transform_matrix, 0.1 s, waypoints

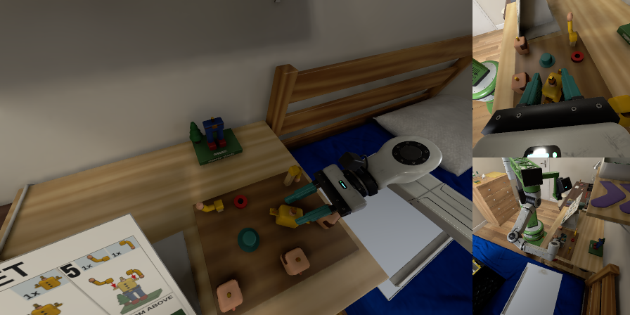R 675 133 92, -50 68 -53, 80 60 0, 40. Base. Head 20 53. Camera 512 220 452, 57 21 -80, 34 -94 0
matrix: -0.317 0.803 -0.505 0.675 0.425 0.596 0.682 0.133 0.848 0.002 -0.530 0.092; gripper: 0.040
base: 0.000 0.000 0.000
head: 0.346 0.922

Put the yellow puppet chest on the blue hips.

matrix: -0.315 0.811 -0.492 0.674 0.430 0.584 0.688 0.134 0.846 0.006 -0.533 0.090; gripper: 0.013
head: 0.330 0.905
